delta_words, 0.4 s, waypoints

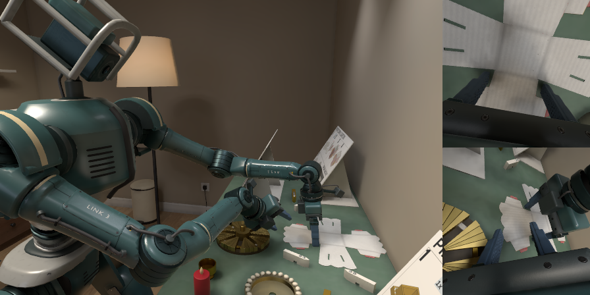R 178 424 814, 66 56 50, 71 -68 -17, 48. L 293 478 833, 11 99 -3, -24 0 -97, 92. Base. Camera 1291, 0 22 98, 100 1 0

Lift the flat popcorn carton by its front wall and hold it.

R right 1 down 1 L right 1 down 1 close 14 B500500500
